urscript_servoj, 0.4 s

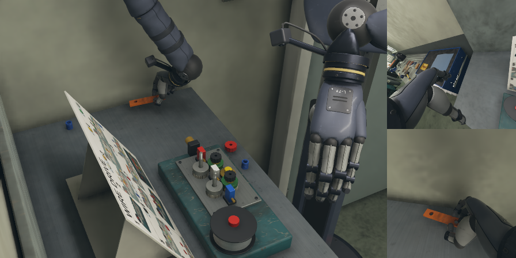R joints 19 80 -121 110 20 -63 -112, -41 -547 912, 17 -37 -91, -91 -41 0, 8, tips 18 31 106, 18 64 108, 6 45 63, -10 42 57, -22 41 51. L joints 94 7 -94 101 -123 89 -85, 502 -78 1239, 0 0 -100, -100 0 0, 96, tips 15 12 123, 21 -106 124, 4 -106 125, -13 -107 122, -28 -104 102. Torso joints 931. Camera 1074 -126 1739, -76 -20 -62, -26 97 0
servoj([0.3245, 1.3978, -2.1063, 1.9147, 0.3471, -1.0956, -1.9608]) # right
rq_move(233) # right
set_thumb([0.018, 0.031, 0.106]) # right
set_index([0.018, 0.064, 0.108]) # right
set_middle([0.006, 0.045, 0.063]) # right
set_ring([-0.010, 0.042, 0.057]) # right
set_little([-0.022, 0.041, 0.051]) # right
servoj([1.6433, 0.1277, -1.6367, 1.7701, -2.1555, 1.5559, -1.4753]) # left
rq_move(0) # left
set_thumb([0.015, 0.012, 0.123]) # left
set_index([0.021, -0.106, 0.124]) # left
set_middle([0.004, -0.106, 0.125]) # left
set_ring([-0.013, -0.107, 0.122]) # left
set_little([-0.028, -0.104, 0.102]) # left
set_torso([0.931])

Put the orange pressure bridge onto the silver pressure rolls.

servoj([0.4444, 1.4029, -1.9802, 2.0513, 0.6947, -1.2138, -1.9728]) # right
rq_move(255) # right
set_thumb([0.018, 0.036, 0.104]) # right
set_index([0.019, 0.058, 0.105]) # right
set_ring([-0.010, 0.043, 0.056]) # right
set_little([-0.021, 0.041, 0.052]) # right
